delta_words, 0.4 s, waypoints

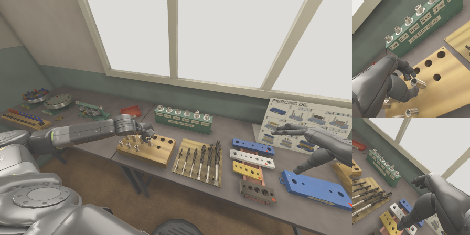R 337 311 207, -18 93 33, -14 -36 92, 96, tips 15 -12 123, 21 106 124, 4 106 125, -13 107 122, -28 104 102. L -154 516 418, 0 100 0, -31 0 -95, 23, tips 15 -28 124, 24 -65 126, 6 -65 125, -10 -40 66, -22 -39 59. Base. Head 21 41. Camera 626, 0 65 76, 100 0 0

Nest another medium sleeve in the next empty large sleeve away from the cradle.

L down 7 close 20t500496501i500508500m500507500r500500500l500500499 B500500500 E500500
